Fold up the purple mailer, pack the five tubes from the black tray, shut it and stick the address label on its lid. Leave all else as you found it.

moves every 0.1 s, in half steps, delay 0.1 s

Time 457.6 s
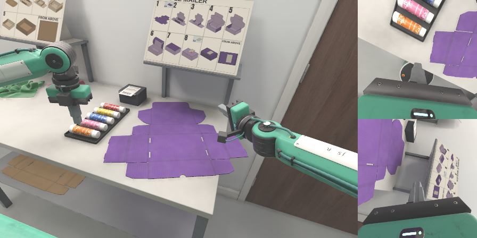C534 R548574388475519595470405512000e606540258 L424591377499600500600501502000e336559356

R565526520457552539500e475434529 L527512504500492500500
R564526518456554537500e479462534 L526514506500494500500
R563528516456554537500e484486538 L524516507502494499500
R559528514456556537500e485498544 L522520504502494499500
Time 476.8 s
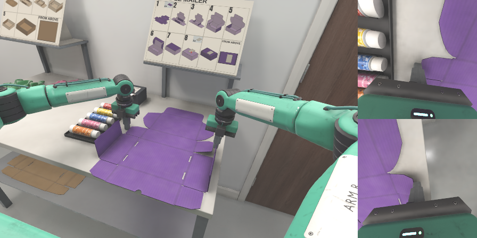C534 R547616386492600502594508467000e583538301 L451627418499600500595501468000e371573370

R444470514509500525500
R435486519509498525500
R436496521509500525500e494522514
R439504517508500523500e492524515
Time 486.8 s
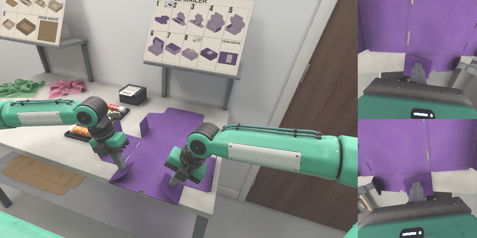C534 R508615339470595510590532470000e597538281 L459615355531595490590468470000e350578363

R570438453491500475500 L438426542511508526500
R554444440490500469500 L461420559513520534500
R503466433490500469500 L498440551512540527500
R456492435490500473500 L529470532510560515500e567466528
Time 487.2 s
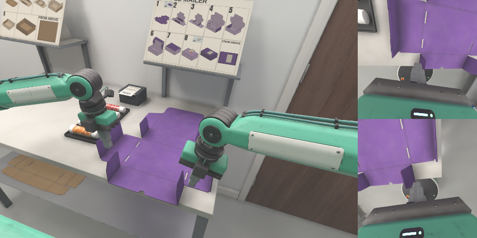C534 R517604327488599504594513469000e598529274 L451600365511599495588488454000e354566365

R440504446493500479500 L544490522508570507500
R447506460494500485500e448462560 L548496518507572505500
R470504478 L551500511506570503500
R491500491499500498500 L551500511505570502500
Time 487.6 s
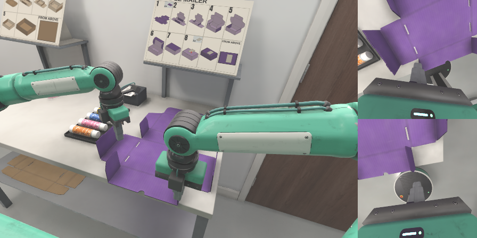C534 R507606319500600500595500469000e588521285 L461600369505600496553494415000e368563370

L552498513505570502500
L552498513506570503500
L550500514506570503500
L550500514505568502500
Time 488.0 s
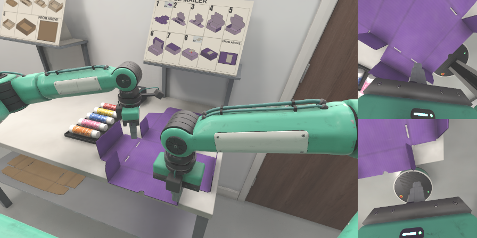C534 R507605319500600500595500468000e588521285 L473600372501600498503498400000e381563372

L542500511504560500500
L532498508504546500500e533490503
L515498503503526501500
L504498500
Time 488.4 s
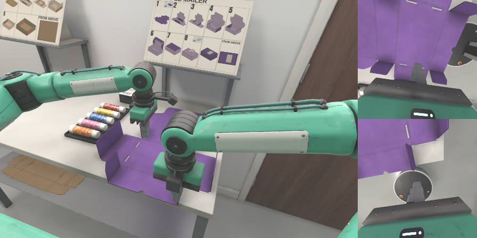C534 R507606319500600500595500469000e588521285 L480600374500600500469500405000e388561373

hold
hold
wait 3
R496500497
hold
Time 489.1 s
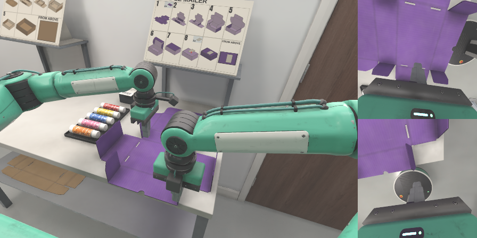C534 R507606319500600500595500468000e588521285 L480600375500600500468500405000e389561373

hold
hold
R501512502 L499532498500500500540
R506526506500498500500 L502568499500498500540
R507540510 L503600501500498500540
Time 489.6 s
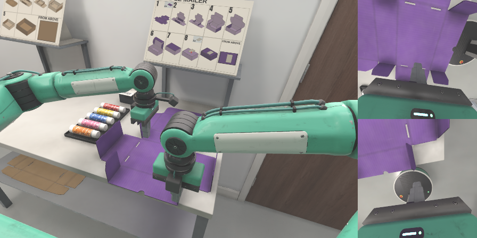C534 R507608319500600500595500469000e588523287 L480604374500600500469500405019e388565373

R507546510 L504610498502498499540
R506542508 L501586497502500499540
R505530509 L499550498499500498522
R505520513 L497530499
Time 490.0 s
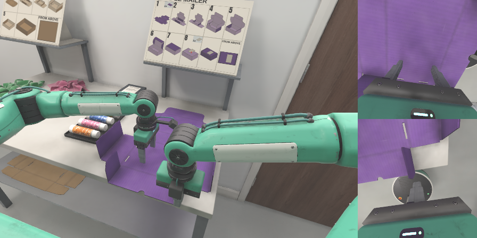C534 R509617321500600500595500469000e589528289 L481624375500600500469500405090e388575372

R505510518 L499526498
R504494516 L499522498e502506499
R502480512
R505468518e496482493
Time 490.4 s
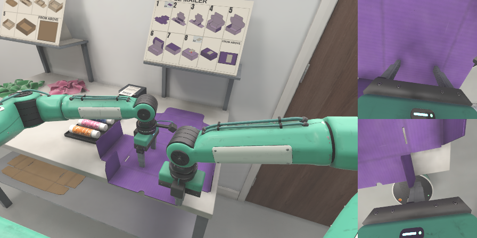C534 R510618324500600500595500469000e589529290 L481626375500600500470500405090e388575372

R507460526
R509460534
R512462539
R513468545502500499500
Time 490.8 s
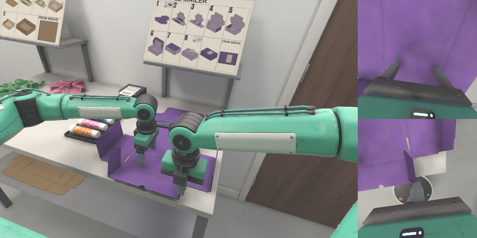C534 R512610330500600499595500469000e588525288 L481626375500600500470500405090e388575372

R514474547
R513482550
R514488552e490498512
R515496553e490500515
